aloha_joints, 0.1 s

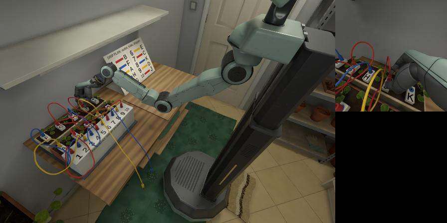R joints -13 39 79 19 -75 20, 783 271 931, -3 49 -87, 100 8 1, 11, tips 20 35 149, 20 78 150, 8 53 80, -14 49 73. Torso joints 569. Base. Camera 80 674 1613, 27 -64 -72, -88 -46 9
[-0.219, 0.679, 1.386, 0.325, -1.316, 0.354, 0.10, 0.020, 0.035, 0.149, 0.020, 0.078, 0.150, 0.008, 0.053, 0.080, -0.014, 0.049, 0.073, 0.569, 0.000, 0.000, 0.000]

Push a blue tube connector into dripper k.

[-0.206, 0.682, 1.398, 0.333, -1.334, 0.349, 0.10, 0.020, 0.035, 0.149, 0.021, 0.077, 0.150, 0.008, 0.054, 0.085, -0.014, 0.048, 0.079, 0.570, 0.000, 0.000, 0.000]
